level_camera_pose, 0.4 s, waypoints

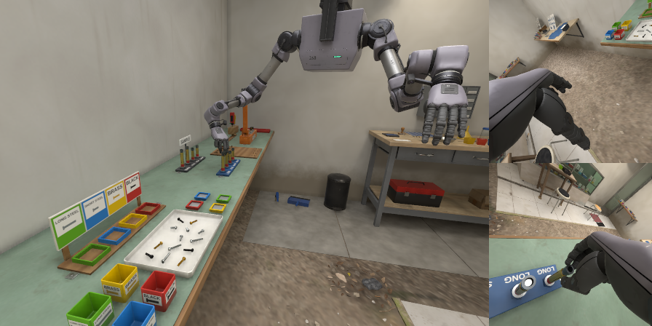R -115 344 1252, -1 100 1, 55 1 -83, 23, tips 15 28 124, 22 66 125, 5 66 125, -11 40 66, -27 38 59. L 496 111 614, 0 100 0, 53 0 85, 96, tips 15 12 123, 26 -105 124, 5 -106 125, -16 -106 122, -40 -102 103. Base. Camera 464, 1 31 95, 100 -2 0
R471586563499600501555501417023t500500500i500500500m500500500r500500500l500500500 L624528403500600500553500585096t500500500i500500500m500500500r500500500l500500500 B500500500

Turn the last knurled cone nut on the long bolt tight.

R472585562500600500599500487023
